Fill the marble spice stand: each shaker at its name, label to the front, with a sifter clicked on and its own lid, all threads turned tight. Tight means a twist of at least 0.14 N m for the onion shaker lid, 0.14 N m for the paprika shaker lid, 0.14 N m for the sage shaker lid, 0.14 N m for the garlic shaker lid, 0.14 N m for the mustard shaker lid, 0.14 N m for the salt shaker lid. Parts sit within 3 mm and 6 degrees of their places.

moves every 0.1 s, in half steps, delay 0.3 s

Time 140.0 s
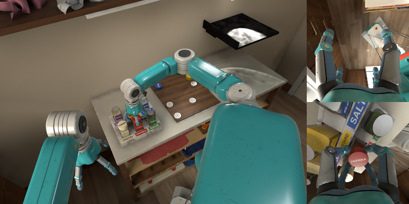C548 R470695396500600500520500402051t500468623i532500623m500532623r468500623e532637435 L447640314501600501537499593126t500573623i573500623m500427623r427500623e454598243

Rt500504500i495500500m500496500r505500500
Rt500504500i501500500m500501500r501500500
Ri501500500
Rt500504499i492500497m500492498r509500497
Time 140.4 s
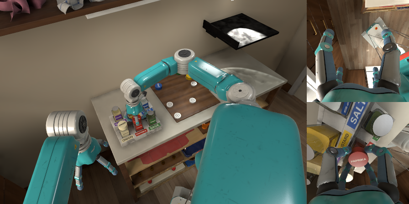C548 R470695396500600500520500402044t500472623i529500623m500529623r472500623e532637435 L447640314501600501537499593126t500573623i573500623m500427623r427500623e454598243

Rt500512495i479500492m500478492r521500491
Rt500520490i469500484m500469485r531500483
R502496500t500521489i468500483m500469484r532500482
Ri469500484
R502496500500508500500t500520490
R502496500500516500500
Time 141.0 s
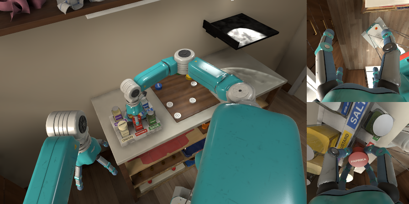C548 R470695396500600500520500402039t500475622i527500622m500528623r474500623e532637435 L447640314501600501537499593126t500573623i573500623m500427623r427500623e454598243

R500496500502528500500
R500496500502538500500
R502496498500542500500
R502496500500542502500
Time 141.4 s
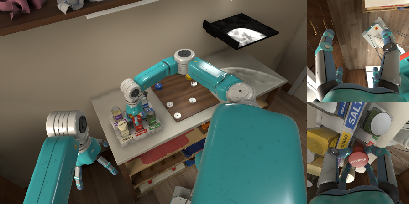C548 R470695396500600499512499401039t500475622i527500622m500528622r474500622e532637435 L447640314501600501537499593126t500573623i573500623m500427623r427500623e454598243

R502496500502542502500
R500496500502542500500
R500496498500542500500
R500496498500542502500e498492500
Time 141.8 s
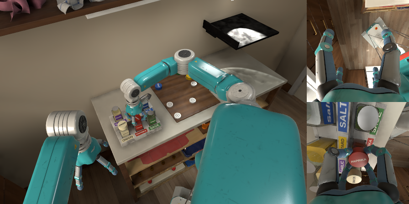C548 R470695396500600500478500403039t500475622i527500622m500528622r474500623e532638435 L447640314501600501537499593126t500573623i573500623m500427623r427500623e454598243

R502498500500500500500e500500500
hold
hold
R502496498
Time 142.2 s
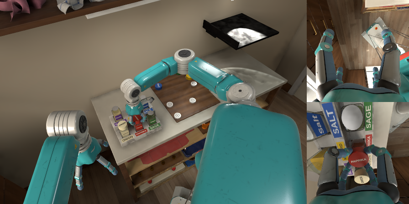C548 R470695396500600500456500410039t500475622i527500622m500528622r475500623e532637435 L447640314501600501537499593126t500573623i573500623m500427623r427500623e454598243

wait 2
Rt500519491i470499485m499471485r530500484
Rt500509496i485500494m499485494r515500494
Rt500499500i500500501m500500501r500500501
Rt500498500i501500500m500501500r499500500
Rt500498500i503500500m500503500r498500500
Rt500498499r498500499
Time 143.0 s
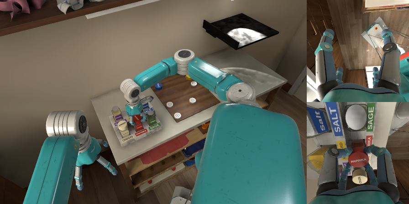C548 R470695396500600500463500407042t500473622i528500623m500529623r473500623e531638435 L447640314501600501537499593126t500573623i573500623m500427623r427500623e454598243

Rt500499500
hold
Rr499500500
R502488500t500498500i502500500m500502500r498500500
R502474498t500500499i499500500m500499500r499500500
R508456501500494502500t500499500i501500500m500501500r498500500
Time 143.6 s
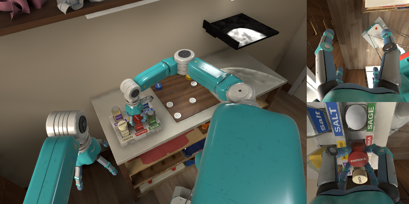C548 R470695396500600500463500407047t500471622i531500623m500531623r471500623e531638435 L447640314501600501537499593126t500573623i573500623m500427623r427500623e454598243

R518444505500484502500t500499500
R536450513500470500500t500498501
R556466520500456498500r499500500
R577486529500444498500
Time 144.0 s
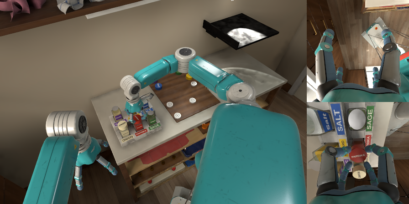C548 R471688396500600500466500406048t500470622i531500623m500531623r469500623e532635436 L447640314501600501537499593126t500573623i573500623m500427623r427500623e454598243

R592502536500434500500
R603516539498426500500
R609526540498420498500
R607536540500418498500
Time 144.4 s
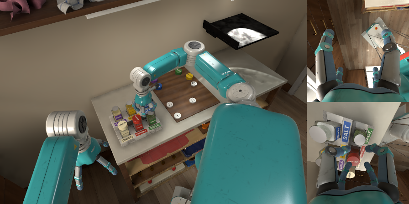C548 R484683402500600500501500400050t500468623i532500623m500532623r468500623e542631442 L447640314501600501537499593126t500573623i573500623m500427623r427500623e454598243

R603544539500418500500
R594550536498424500500
R579554530500430498500
R557558523500442498500
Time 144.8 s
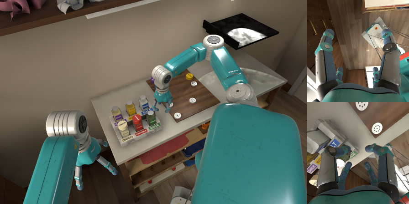C548 R509691412499600500562500422050t500468623i532500623m500532623r468500623e571628449 L447640314501600501537499593126t500573623i573500623m500427623r427500623e454598243

R538558516500458500500
R523546509500476500500
R512528504
R504514501500498500500
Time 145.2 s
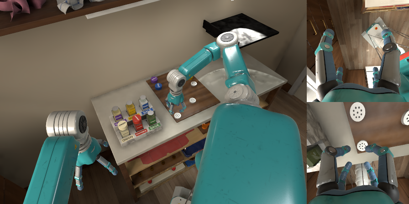C548 R521703417500600500588500452050t500468623i532500623m500532623r468500623e582627449 L447640314501600501537499593126t500573623i573500623m500427623r427500623e454598243

hold
R500500500
R500500500
hold
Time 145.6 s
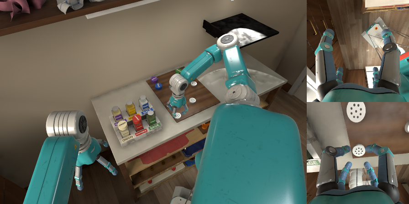C548 R523709418500600500591500459050t500468623i532500623m500532623r468500623e584629449 L447640314501600501537499593126t500573623i573500623m500427623r427500623e454598243

hold
hold
R505510497
R508524497
R508532497
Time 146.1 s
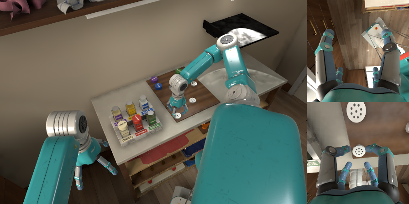C548 R523709418500600500591500458050t500468623i532500623m500532623r468500623e584629449 L447640314501600501537499593126t500573623i573500623m500427623r427500623e454598243

R504532499
R502524498
R502514498
R502506500
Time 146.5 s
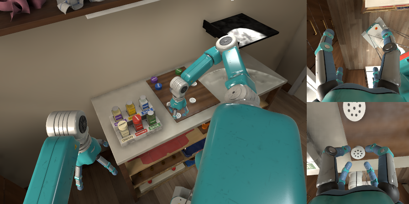C548 R524715417500600500591500458050t500468623i532500623m500532623r468500623e583633450 L447640314501600501537499593126t500573623i573500623m500427623r427500623e454598243

hold
Rr499500501
Rt500503501i497500501m500497501r503500501
Rt500504501i496500501m500496501r504500501
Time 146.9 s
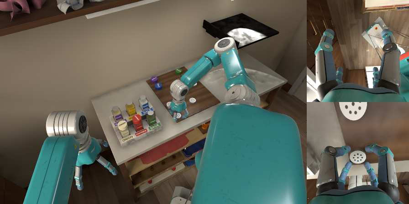C548 R524718417500600500591500458050t500468623i532500623m500532623r468500623e583634450 L447640314501600501537499593126t500573623i573500623m500427623r427500623e454598243

Rt500504500i496500500
Rt500506500i494500500m500494500r505500500
Rt500506500i494500500m500494500r506500500
Rt500505500i495500500m500494500
Rt500506500i494500500m500494500r505500500
Rt500501500i494500500m500498500r506500500
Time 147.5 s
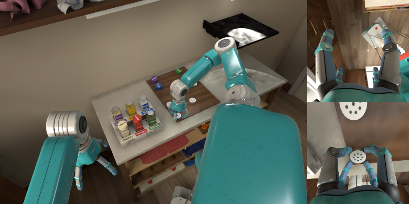C548 R524717417500600499591500458043t500473623i528500623m500529624r471500623e583634450 L447640314501600501537499593126t500573623i573500623m500427623r427500623e454598243

Rt500504498i495500498m500494498r505500498
Rt500508496i488500495m500486495r512500495
Rt500513494i482500491m500480491r519500491
Rt500513494i482500491m500479491r519500491
hold
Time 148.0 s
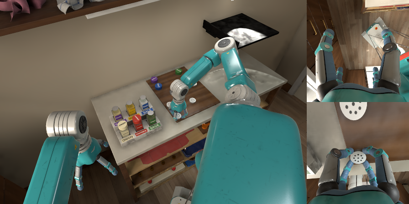C548 R524717417500600500591500458036t500477624i524500624m500527624r475500624e583634450 L447640314501600501537499593126t500573623i573500623m500427623r427500623e454598243

Rt500511495m500480492
Ri484500493
hold
hold
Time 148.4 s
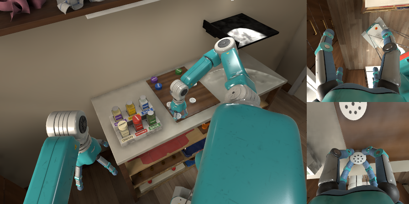C548 R524717417500600499591500458033t500479622i522500622m500525623r476500623e583634450 L447640314501600501537499593126t500573623i573500623m500427623r427500623e454598243

R500482500e498486502
R498462500502496500500
R488436500500480500500
R476420498500460500500
R458412498500442500500
R442414496500432500500
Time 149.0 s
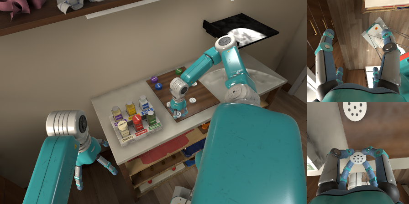C548 R524713417500600500592500461033t500479622i522500622m500525623r476500623e583631450 L447640314501600501537499593126t500573623i573500623m500427623r427500623e454597243

R424418495498422500500i484501493m499480491r519501492
R412422495500416498500
R398426495500410500500
R389432496500406500500i484501493m499480491r519501492e399500483 Le502500500
